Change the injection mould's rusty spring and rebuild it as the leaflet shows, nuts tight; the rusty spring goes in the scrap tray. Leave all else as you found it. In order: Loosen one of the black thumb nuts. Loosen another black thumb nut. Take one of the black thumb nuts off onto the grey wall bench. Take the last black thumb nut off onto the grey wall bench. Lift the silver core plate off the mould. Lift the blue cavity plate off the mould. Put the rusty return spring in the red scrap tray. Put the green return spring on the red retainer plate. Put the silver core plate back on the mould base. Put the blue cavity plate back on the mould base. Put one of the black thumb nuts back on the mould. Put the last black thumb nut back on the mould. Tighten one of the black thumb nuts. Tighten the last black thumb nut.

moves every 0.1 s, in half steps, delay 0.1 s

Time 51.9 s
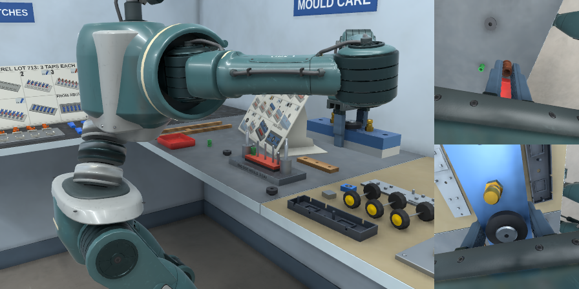C516 R575564471500600500416500445058e555518399 L490565579500600500416500446014e427516614

L425500581
L424500580
L424500580
L427502580
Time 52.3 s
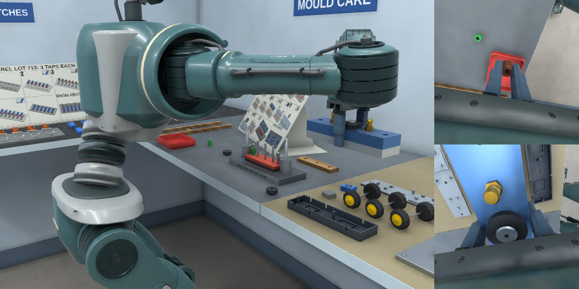C516 R575564471500600500416500445058e555518399 L475565595500600500416500446014e404518610

L434518573498500501500
L443540561
L462562540
L481572518
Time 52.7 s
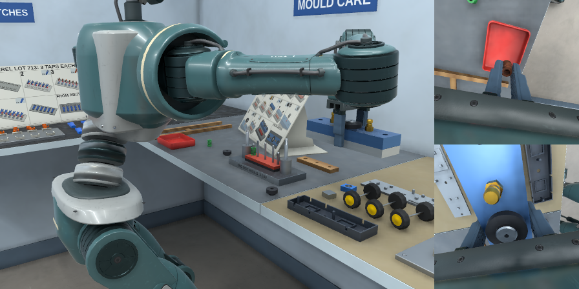C516 R575563471500600500416500445058e555518399 L462571610500600500416499446014e388520603

L494562505
L497544502
L498522501
hold
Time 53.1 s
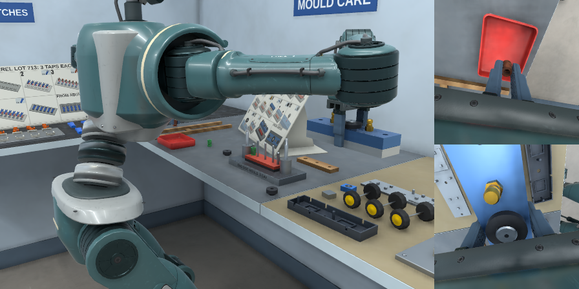C516 R575563471500600500416500445058e555518399 L461582611499600500416499446014e387520602

hold
hold
L500510503
L499524506
L499544508
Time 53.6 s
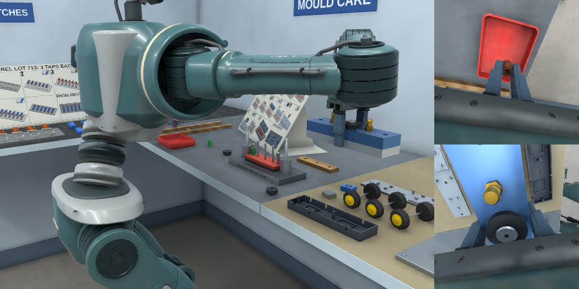C516 R575563471500600500416500445058e555518399 L461583611500600500416500446014e387520602

L500554510500500497500
L499554506
L498544501
L497530500
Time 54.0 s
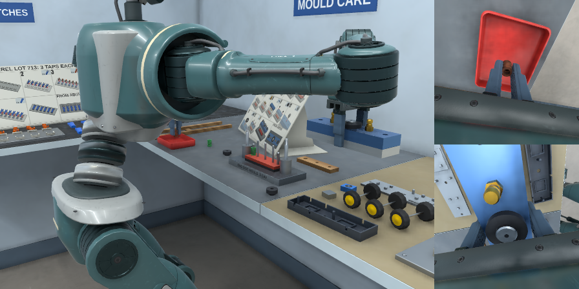C516 R575563471500600500416500445058e555518399 L461593613500600500416500446014e388521603

L498518501500500500515
L498510501500500500514
hold
hold
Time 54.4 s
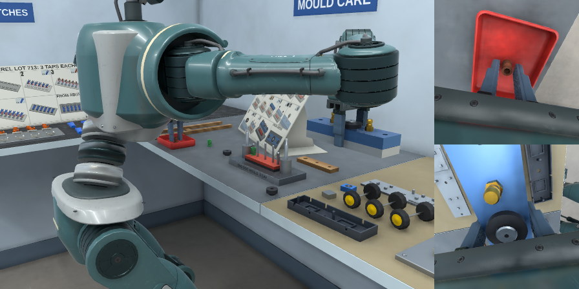C516 R575563471500600500416500445058e555518399 L461598613500600500416500446028e389521603

hold
hold
L500484500
L503466498500500500504
L521450492
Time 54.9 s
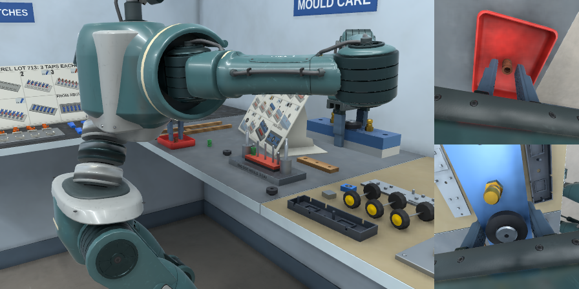C516 R575564471500600500416500445058e555518399 L461596613500600500416500446028e389521603

L545446484
L580464471
L603486462
L607500460
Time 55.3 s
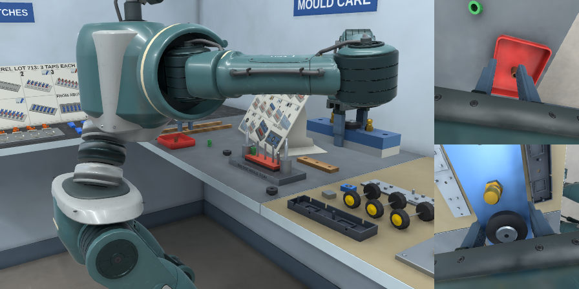C516 R575563471500600500416500445058e555518399 L473587608500600500416500446032e396522607

L596500465500498500500
L570500474
L546500482
L521500492
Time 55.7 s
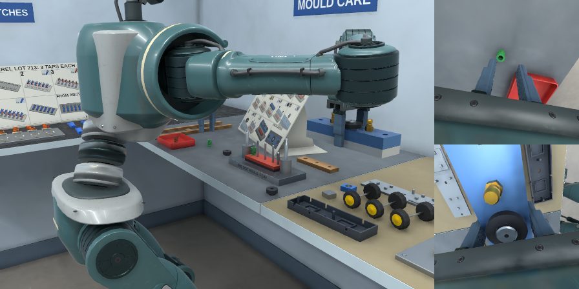C516 R575564471500600500416500445058e555518399 L491587602500600500416500445032e416524613

hold
hold
hold
hold
L495506511
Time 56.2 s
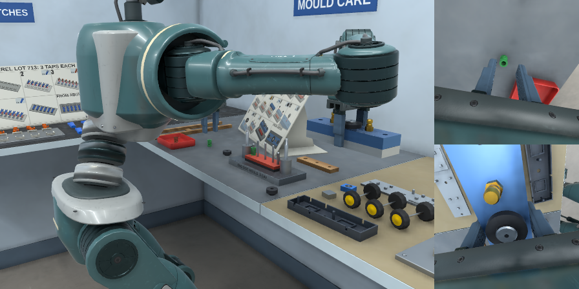C516 R575563471500600500416500445058e555518399 L493587601500600500416500445032e419525613

L493516517
L495536516e497504500
L496552508e503504500
L498550501
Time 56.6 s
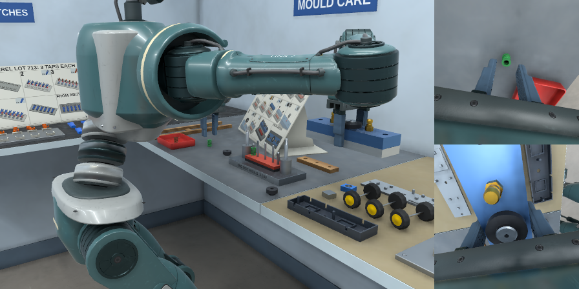C516 R575563471500600500416500445058e555518399 L492593604500600500416500445032e419525613

L498536501
L498518501
hold
L499500498
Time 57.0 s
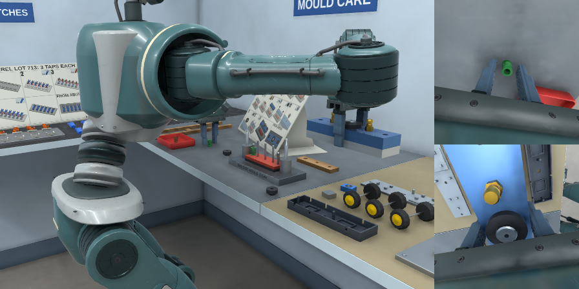C516 R575563471500600500416500445058e555518399 L492599604500600500416500445032e420527613

L499500498500500500468
hold
hold
hold
hold
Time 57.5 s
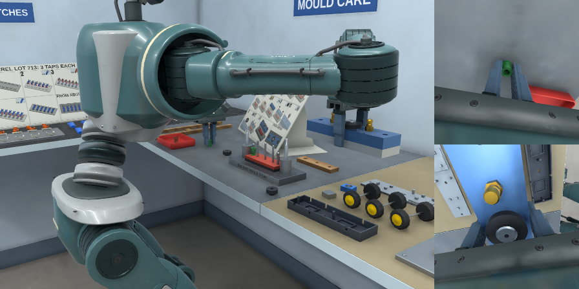C516 R575563471500600500416500445058e555518399 L492599604500600500416500445015e420527613

hold
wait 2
L498484501
L498464501
L500436500
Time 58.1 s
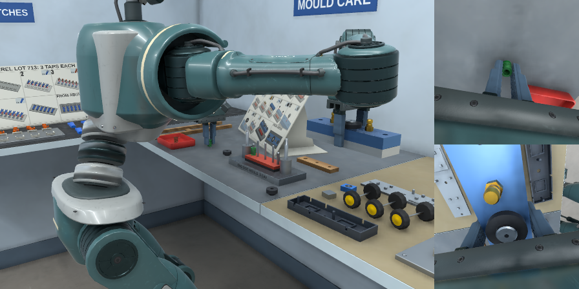C516 R575564471500600500416500445058e555518399 L492598604500600500416500445014e420527613

L500414500
L498398501
L501394494
L514404475
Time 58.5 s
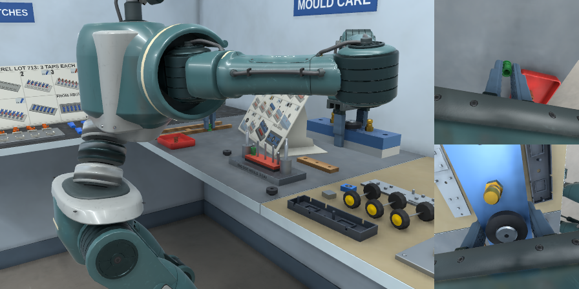C516 R575564471500600500416500445058e555518399 L492582604500600500416500445014e418523613

L529420452
L543452430
L551480414e576484502
L555496406
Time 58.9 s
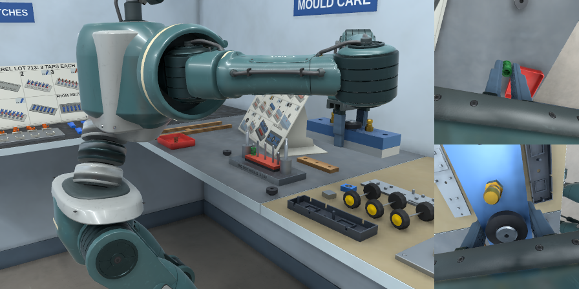C516 R575564471500600500416500445058e555518399 L498565595500600500416500445014e425519614

L555500406
L554500404
L555500406
L557500405500500497500
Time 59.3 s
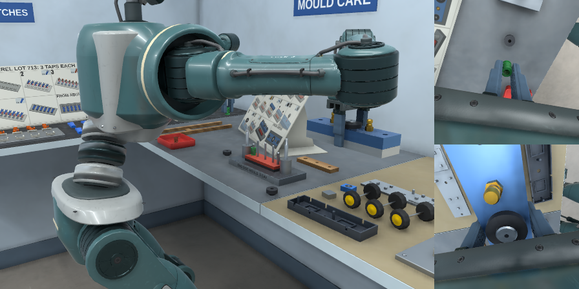C516 R575563471500600500416500445058e555518399 L510565575500600500416500445014e445517612

L557500405
L555500406e594492456
L555498406e591488449
L555498406
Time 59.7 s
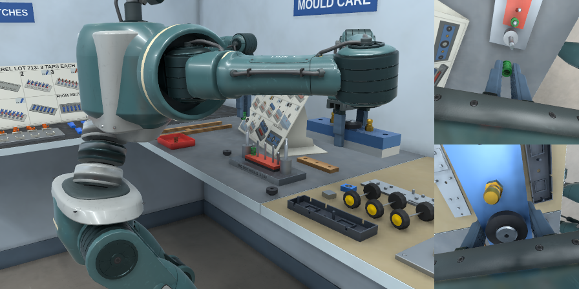C516 R575563471500600500416500445058e555518399 L522565555500600500416500445014e465516605

L555500406
L556500407
L555502409
L547518419
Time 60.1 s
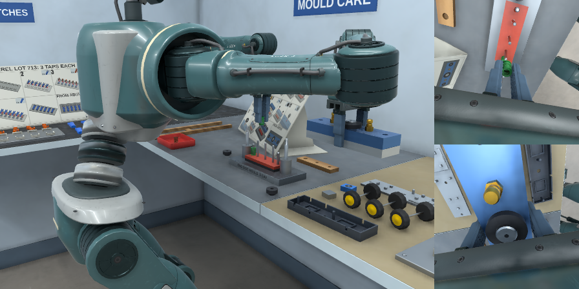C516 R575564471500600500416500445058e555518399 L534565536500600500416500445014e484515591

L538534433
L522540459
L508536484
L500522497
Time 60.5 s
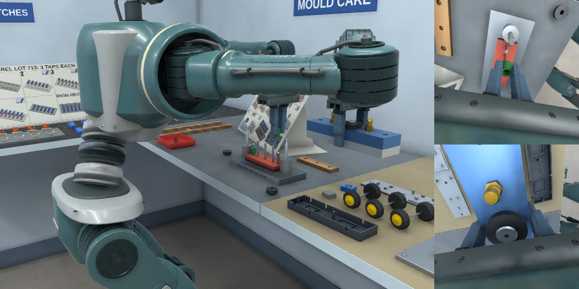C516 R575564471500600500416500445058e555518399 L542571522500600500416500445014e494517579

L498508501
hold
hold
L498512501
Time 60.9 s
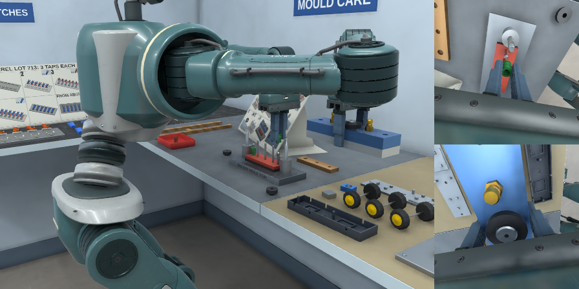C516 R575563471500600500416500445058e555518399 L543574521500600500416500445014e494519579

L498524501
L498532501
L498530501
L498530501
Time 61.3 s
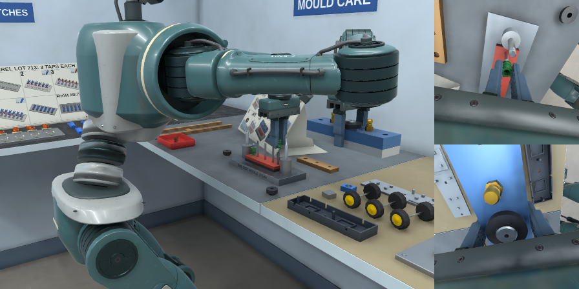C516 R575564471500600500416500445058e555518399 L543579522500600500416500445014e494521579

L497532500
L499536498
L500538500
L498532501
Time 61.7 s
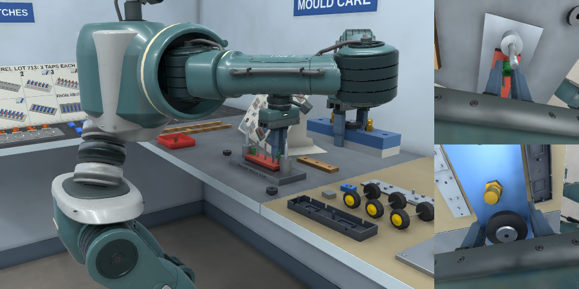C516 R575563471500600500416500445058e555518399 L543586522500600500416500445014e494525579

L497520500500502500514
L497508500
hold
L498500501
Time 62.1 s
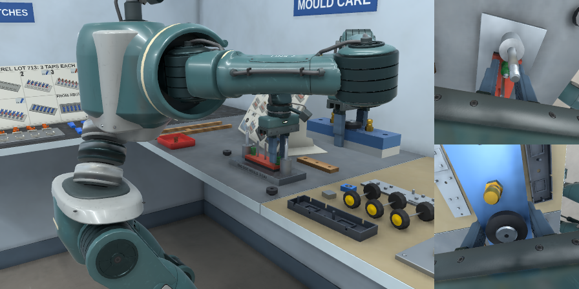C516 R575563471500600500416500445058e555518399 L543590521500600500416500446028e494527578

hold
hold
L500484500
L500466500
L500440500
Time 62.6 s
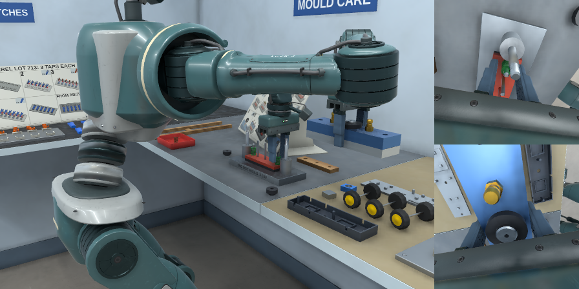C516 R575564471500600500416500445058e555518399 L543588522500600500416500446028e494527579

R497488502 L498420501500498500514
R491484511 L491410509500496500500
R482482526 L485414521500490500500
R466482552 L473438542500458500500
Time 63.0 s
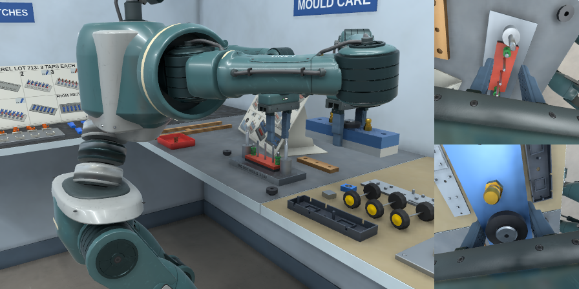C516 R574563473500600500416500446058e556517399 L542572523500600500417500444042e494519580

R452486574 L461464558500422500500
R441488589 L452486574502402499500
R439488593 L447494580500400500500
R438488595e528490593 L445500584500400500500
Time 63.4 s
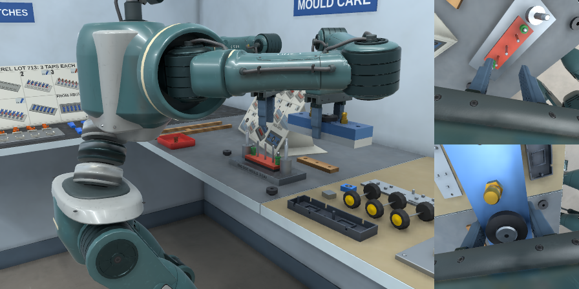C516 R564562488500600500416500446058e561517411 L534565535501600500459501409042e485515590

R439490593e522488598 L445500584500400500500
R438490595e515486603 L445500584500400500500
R439488596e507486606 L445498584501400502500
R439488596e500492609 L445498584501400502500e416494544
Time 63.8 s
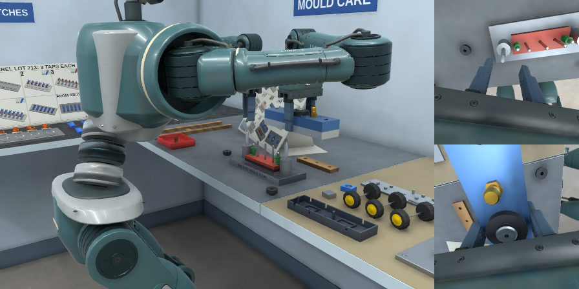C516 R551563508500600500416500446058e566515431 L523565553501600500529499404042e469515603

R439488593e493492604 L447500583501400502500e414494538
R443488588e486490599 L449506576502400499500e416498531
R449492579e481492590 L455520567502402499500e425508522
R463496559e484498563 L466540549500408500500
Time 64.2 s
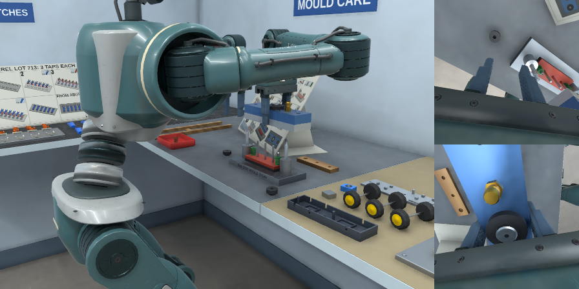C516 R538562527500600500416500446058e565514454 L512566570501600500585499447042e451514611

R477504536e488498541 L479562532501416502500
R490510517e494504519 L489576513501428502500
R496514508e497506510 L495576504500440500500
R500514503e500508503 L498562501500454500500
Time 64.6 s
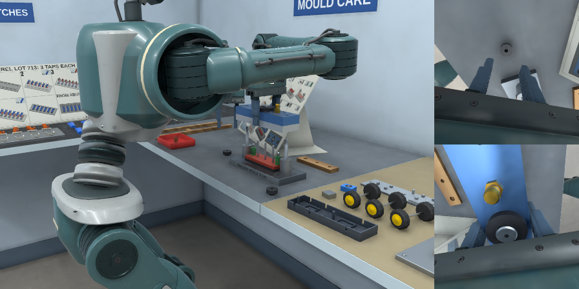C516 R534566534500600500416500445058e562515464 L508580576500600500600500502042e443519613

R500514500e500508503 L500542500502468499500
R499514498e500508503 L500520497502484499500
R499512498e500504500 L499508498
R499502498e500502500
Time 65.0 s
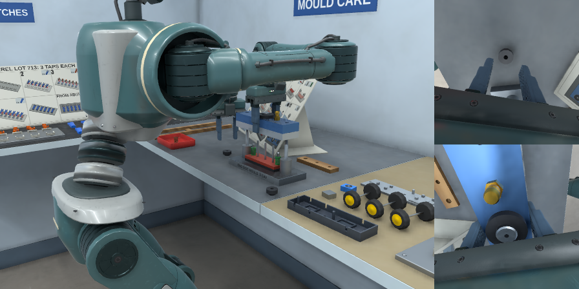C516 R534571535500600500416500445058e562518464 L508588576500600500598500522042e443523613

L498498501500500500500
hold
hold
hold
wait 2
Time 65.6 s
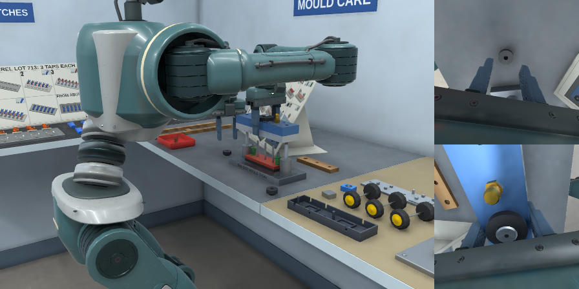C516 R534572534500600500416500445058e562519464 L508588576500600500598500522042e443523613

R499490498
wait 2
R499502498
R499516498
R499530498
R499532498
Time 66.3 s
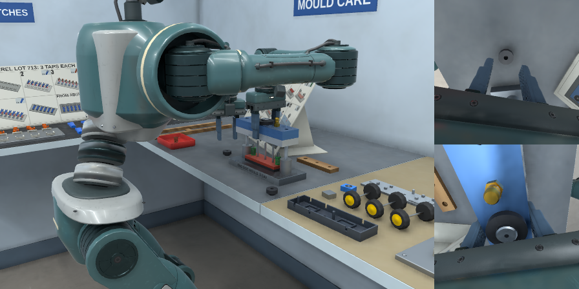C516 R534576534500600500416500446058e562520464 L508588576500600500598500522042e443523613

R497532500
R499524498
R499516498
R499520498500500500516
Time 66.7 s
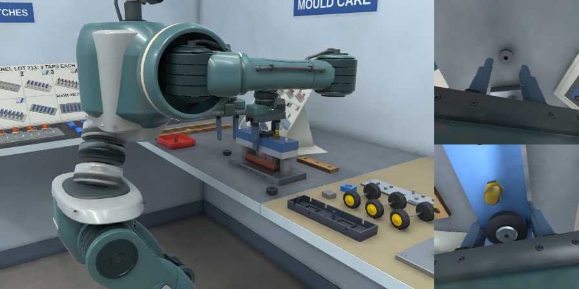C516 R534584534500600500416500446058e562524464 L508588576500600500598500522042e443523613

hold
R499504498
hold
hold
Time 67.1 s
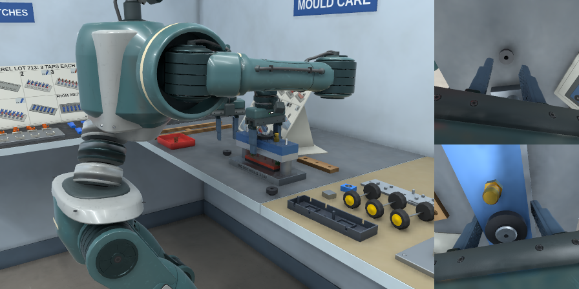C516 R534586534500600501416500446074e562526464 L508588576500600500598500522042e443523613

hold
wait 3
R500502500
hold
hold
